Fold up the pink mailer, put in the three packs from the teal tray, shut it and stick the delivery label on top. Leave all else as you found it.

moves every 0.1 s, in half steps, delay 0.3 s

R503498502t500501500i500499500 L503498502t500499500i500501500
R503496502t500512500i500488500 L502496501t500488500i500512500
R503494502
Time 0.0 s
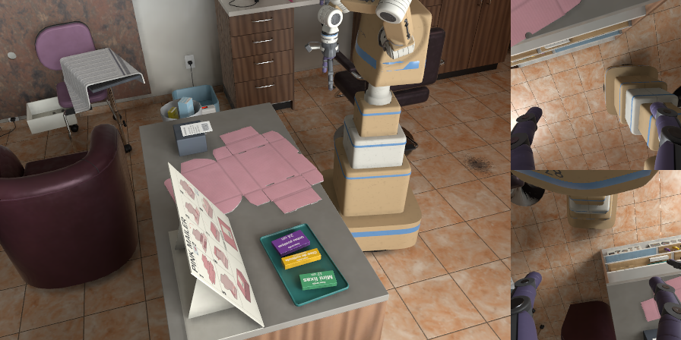C537 R563665733500600500503500400126t500426646i500574647e604621786 L559707662500600500497500600126t500575646i500426647e606630633

R502494504t500511500i500489500 L500496500t500489500i500511500
Rt500507499i500490499 Lt500493499i500510499
Rt500506500i500489500 Lt500494500i500511500
Rt500505500i500489500 L502496504t500495500i500511500
Rt500506500i500488500 Lt500494500i500512500
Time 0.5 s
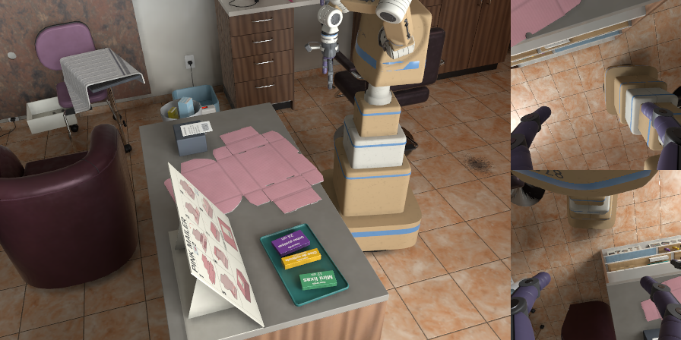C537 R563664733500600500503500400108t500437646i500562647e604621786 L559706661500600500497500600108t500563646i500438647e606630633

Rt500507500i500489500 Lt500493500i500512500
Rt500508500i500489500 Lt500492500i500512500
R506496505t500508500i500488500 L505496504t500492500i500512500
Rt500508500i500488500 L506494505t500492500i500512500
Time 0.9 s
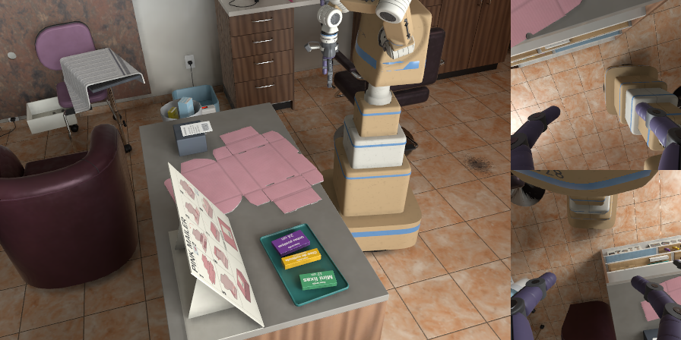C537 R563664733500600500503500400089t500444646i500550647e604621786 L559706661500600500497500600089t500556646i500450647e606630633

Rt500508500i500488500 Lt500492500i500512500
Rt500508500i500488500 Lt500492500i500512500
R502498504t500510500i500488500 L500498503t500490500i500512500
Rt500512500i500493500 Lt500488500i500507500
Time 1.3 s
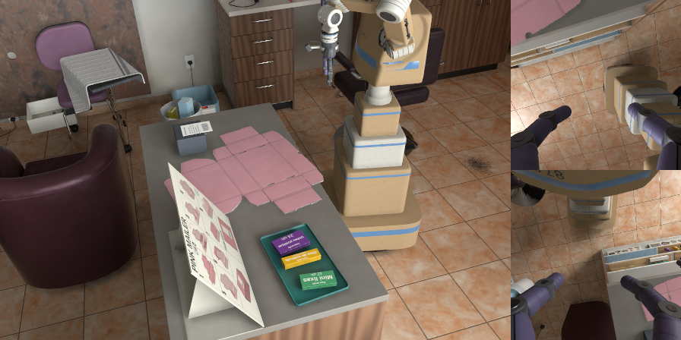C537 R564664734500600500503500400065t500454646i500536647e604621786 L559706662500600500497500600065t500546646i500464647e607630633

Rt500512500i500494500 Lt500488500i500505500
Rt500512500i500496500 Lt500488500i500504500 B501502501
Rt500503499i500497499 Lt500494500i500502500 B503508502
Rt500507498i500487496 Lt500494498i500513496 B506516504
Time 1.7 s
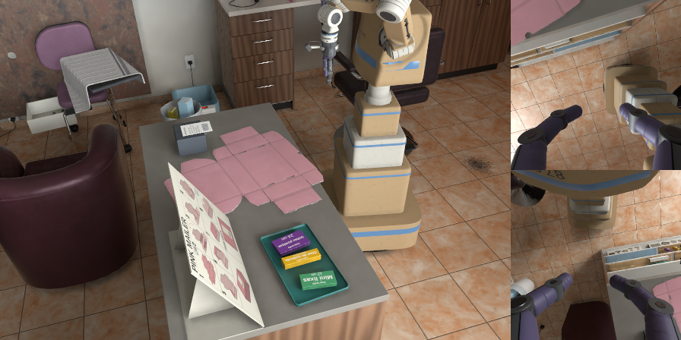C537 R564664734500600501503500400041t500466646i500523647e604621786 L559706662500600500497500600041t500535646i500477647e606630633

Rt500505500i500499500 Lt500495500i500501500 B509524506
Rt500509498i500490497 Lt500492498i500510497 B511532508
Rt500515495i500482492 Lt500486495i500516493 B514540511
Rt500500501i500504501 Lt500500501i500496501 B517546513
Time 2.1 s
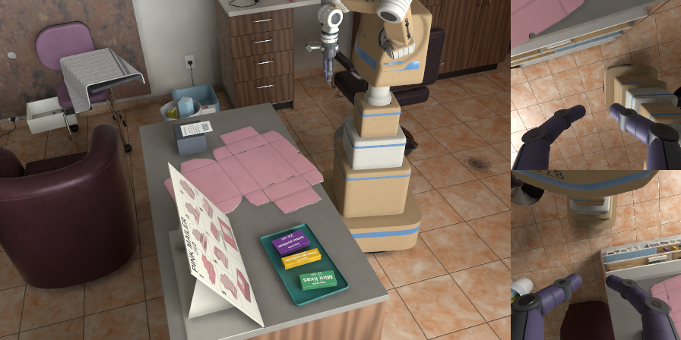C537 R563664731500600500504500400027t500475646i500518646e603621782 L559706659500600500496500600026t500524646i500481646e606630630

B519552514
B521558515
Rt500497501 B521560516
B523564517
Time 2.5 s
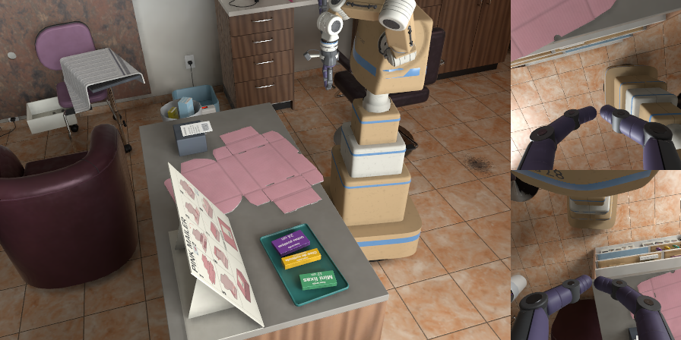C537 R558664712500600500507500400000t500488643i500504641e597621765 L556706640500600500493500600002t500512643i500494642e604630613

B524566517
B524569518
B524569518
B525569518
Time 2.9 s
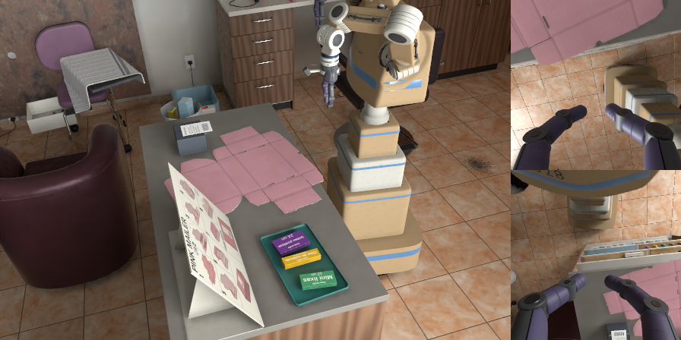C537 R552664683500600501511501401021t500480646i500518646e588621738 L553706611500600500488500599021t500520646i500481646e603630586

B523565517
B522563517
B521561516
B519553514
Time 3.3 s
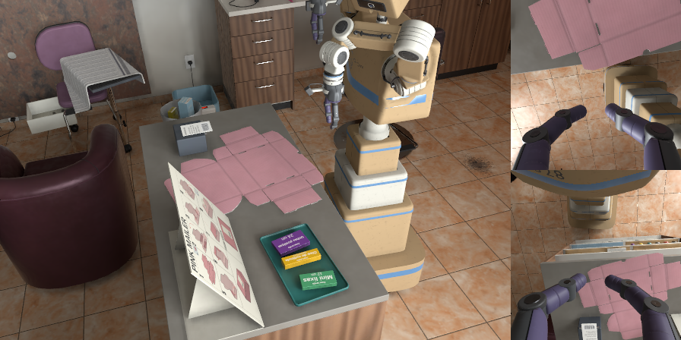C537 R547664649500600501517501401022t500480646i500519646e580621706 L552706577500600500483500599022t500520646i500481646e602630555

B518549513
B516543512
B513535509
B510528507
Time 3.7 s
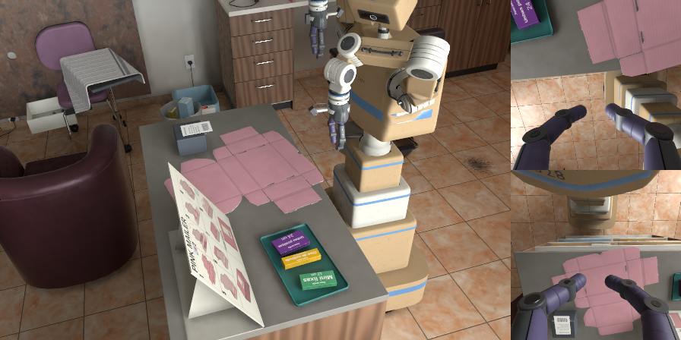C537 R543664620500600501521501402022t500480646i500519646e574620679 L552706548500600500479500598022t500520646i500481646e604630529

B507520505
B504512503
hold
hold
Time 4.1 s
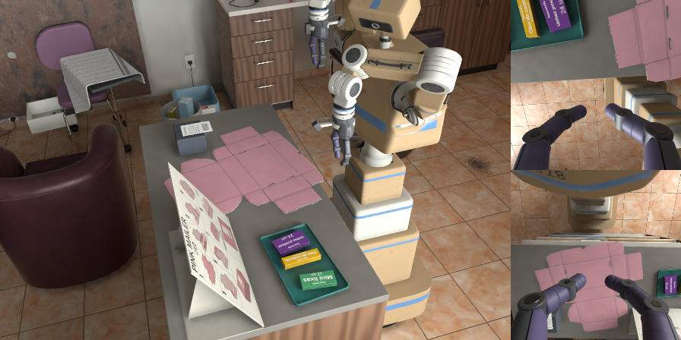C537 R542664602500600501524501403022t500480646i500519646e571620662 L552706530500600500476500597022t500520646i500481646e605630513

hold
hold
hold
R502496501 L502496501
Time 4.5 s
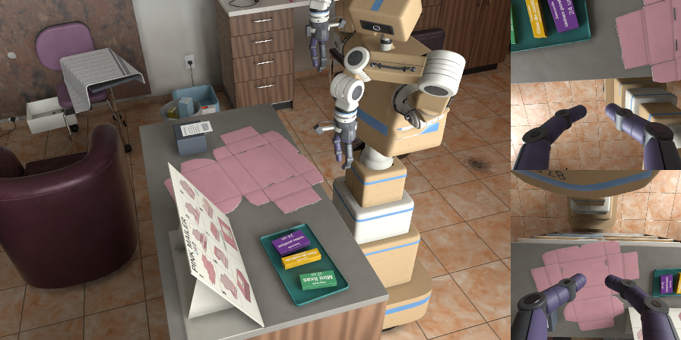C537 R542664599500600500524500403022t500480646i500519646e570620659 L553706527500600500475500597022t500520646i500481646e605630510

R504484505e500490497 L502484504e506474515
R504468505e500472497 L502466504e513446527
R504454505e498462496 L502452504e514432528
R502444504e497462490 L502442504e513432530
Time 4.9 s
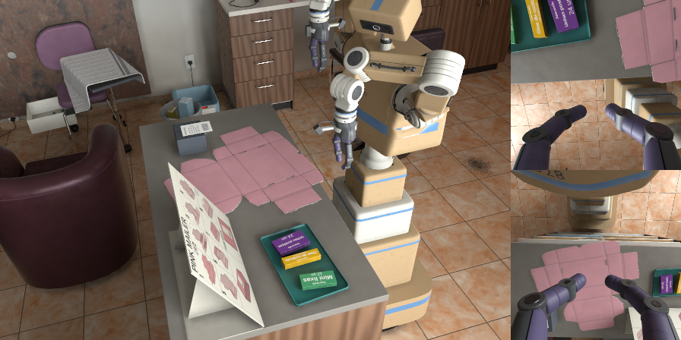C537 R542664598500600501524501403022t500480646i500519646e570621658 L553706527500600500475500597022t500520646i500481646e605630509

R500448503e499464492 L502446501e509440524
R500454503e498462493 L502452501e507444518
R502458504e498460496 L502456504e503450512
R502458504e498462496 L502458504e501454506
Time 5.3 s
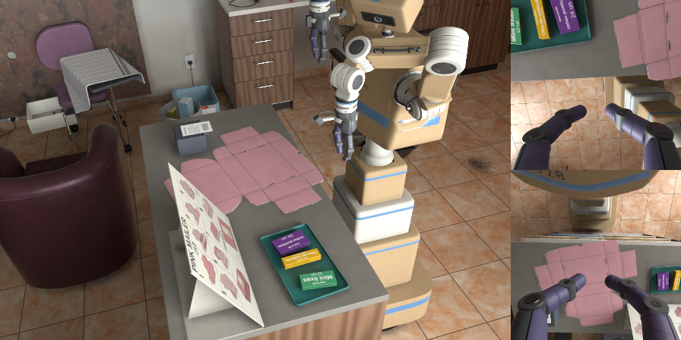C537 R542655599500600500524500403022t500480646i500519646e571613658 L553697527500600500475500597022t500520646i500481646e608617516

R502456504e498460496 L502456504e499458502
R502464504e498458499 L500462503e495460496
R502478504e497466500 L500476503e493472492
hold
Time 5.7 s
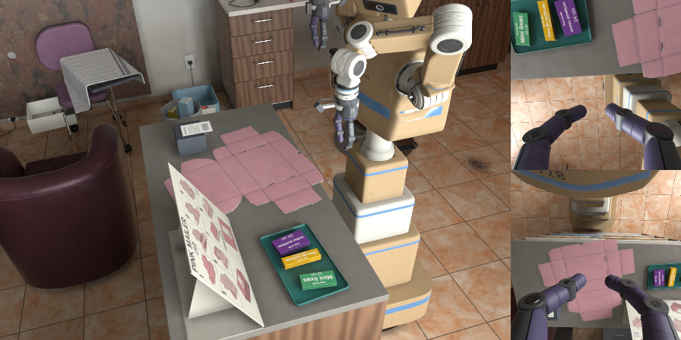C537 R542646599500600501524501403022t500480646i500519646e571605658 L553688527500600500475500597022t500520646i500481646e609606519

hold
hold
hold
hold
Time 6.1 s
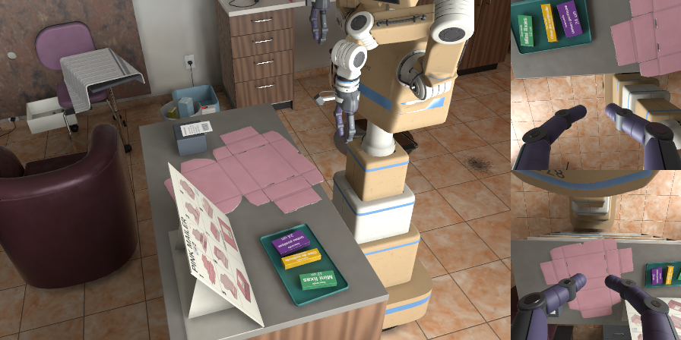C537 R542641599500600501524501403022t500480646i500519646e571598658 L553683527500600500476500597022t500520646i500481646e608600518

L502496501500498500500
L500498497502492504500
L498498489504480508500
L495496479509466512500e524514478
R503498502 L491498471512452514500e531520471
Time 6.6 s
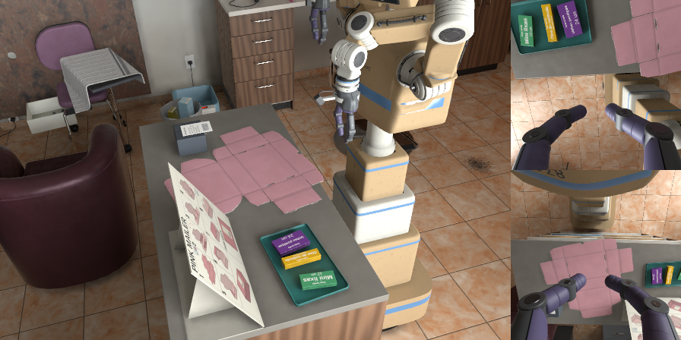C537 R542641599500600501524500403022t500480646i500519646e571598658 L553683527500600500475500597022t500520646i500481646e609600518

L491500466517440517500e539530461
L488506459523430519500e546540452
L486512455530420520500e552552446
L483518455540410520500e553568442
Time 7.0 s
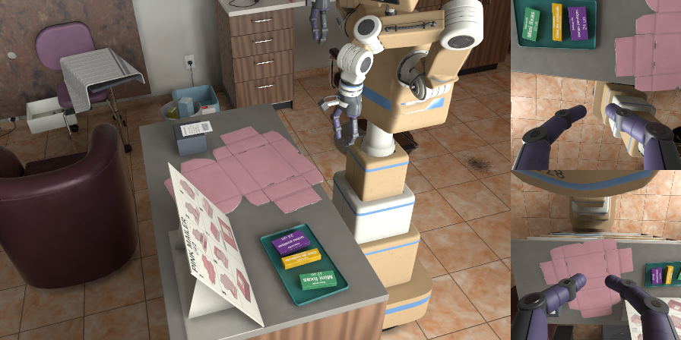C537 R542641599500600500524500403022t500480646i500519646e571598658 L551683523492600506454491588022t500520646i500481646e614603513

L481526459547406517500e552580444
L476536465555402513500e543592445
L469546475564402508500e534606448
L461558481575398503500e526620452
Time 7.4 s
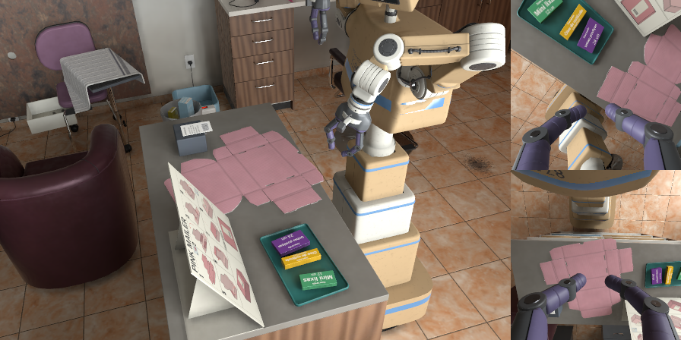C537 R542641599500600500524500403022t500480646i500519646e571598658 L547686513472594517417467545022t500520646i500481646e624614502

L459572482580398497500e515632459
L454586488578406488500e494636468
L443600510579416481500
L435600537569432474500e442622487
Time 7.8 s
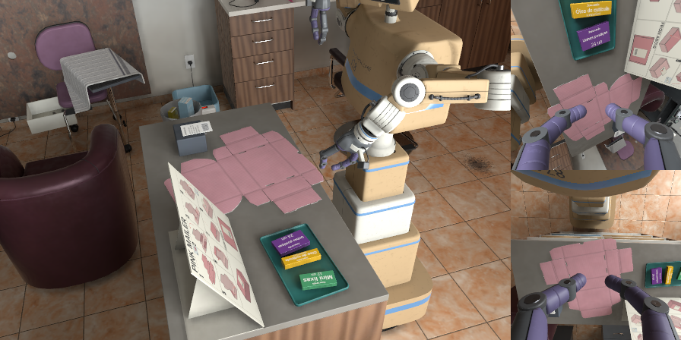C537 R542641599500600500524500403022t500480646i500519646e571598658 L540696507449580530416461462022t500520646i500481646e632636491

L432598559560442470500e425604497
L431586576547454467500e414580506
L438576584537464467500e406560513
L439566589527472467500e397542518
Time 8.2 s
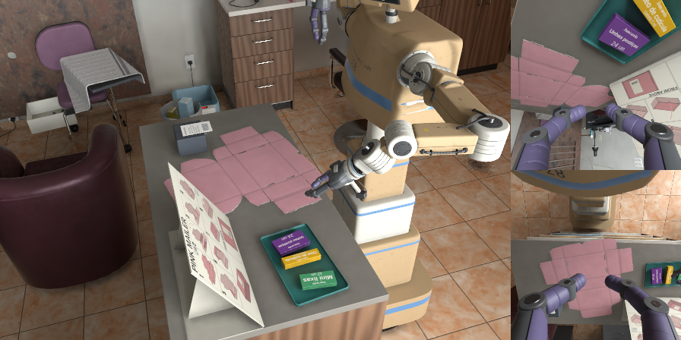C537 R542641598500600501524500403022t500480646i500519646e571598659 L528716508438569537455508411022t500520646i500481646e627664486

L446552587517476470500e399524522
L455538574507480473500e407510525
L462528561501484478500e419496525
L469520549497486483500e429492525
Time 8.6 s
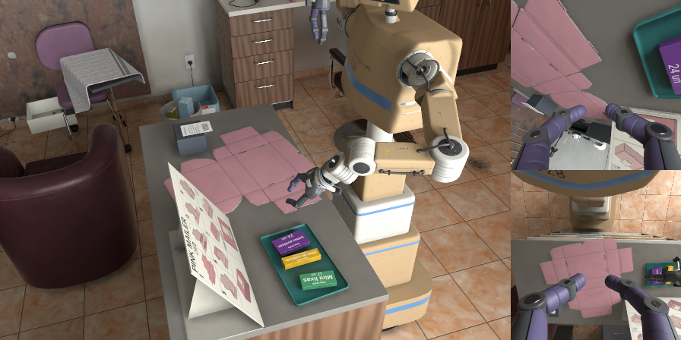C537 R542641599500600501524500403022t500480646i500519646e571598659 L514734525444572542486542410022t500520646i500481646e607678488

L475512537494488488500e441490523
L483508527494492491500e453490520
L489504519495494494500e466490515
hold
